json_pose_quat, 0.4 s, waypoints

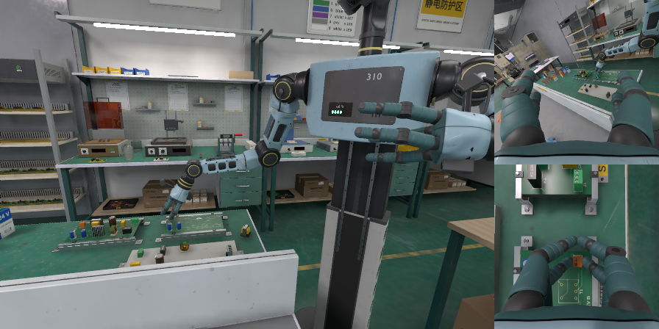R 347 -615 57, 40 -33 -86, -64 -77 0, 0, tips 19 -6 130, 19 7 131, -19 15 131, -19 -12 131. L 404 100 453, 6 -100 -7, -90 -2 -43, 112, tips 19 66 131, 19 -66 131, -19 -66 131, -19 66 131. Base. Camera 826 175 500, -76 -60 -25, -62 78 2
{"right": {"position": [0.347, -0.615, 0.057], "rotation": [0.090, 0.907, -0.326, 0.251], "gripper": 0.000, "thumb": [0.019, -0.006, 0.130], "index": [0.019, 0.007, 0.131], "middle": [-0.019, 0.015, 0.131], "ring": [-0.019, -0.012, 0.131]}, "left": {"position": [0.404, 0.100, 0.453], "rotation": [0.345, 0.409, -0.607, 0.587], "gripper": 0.112, "thumb": [0.019, 0.066, 0.131], "index": [0.019, -0.066, 0.131], "middle": [-0.019, -0.066, 0.131], "ring": [-0.019, 0.066, 0.131]}, "base": [0.000, 0.000, 0.000]}

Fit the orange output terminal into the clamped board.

{"right": {"position": [0.348, -0.614, 0.053], "gripper": 0.008, "thumb": [0.019, -0.016, 0.131], "index": [0.019, 0.016, 0.131], "middle": [-0.019, 0.017, 0.131], "ring": [-0.019, -0.015, 0.131]}, "left": {"rotation": [0.345, 0.408, -0.607, 0.588]}}
